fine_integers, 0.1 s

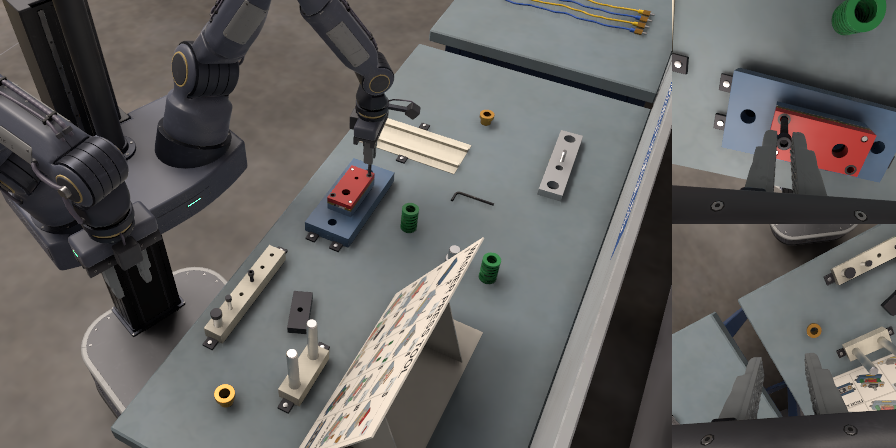R 459 -197 349, 0 0 -100, 2 100 0, 35. L 314 436 126, -1 0 -100, 50 -87 -1, 12. Base. Camera 1139 -385 1165, -51 44 -74, 66 75 0
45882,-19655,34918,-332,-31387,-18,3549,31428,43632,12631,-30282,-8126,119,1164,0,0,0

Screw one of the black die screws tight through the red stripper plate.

45875,-19685,34915,-333,-31386,-21,3549,31455,43584,11966,-30283,-8126,135,0,8,-14,-4
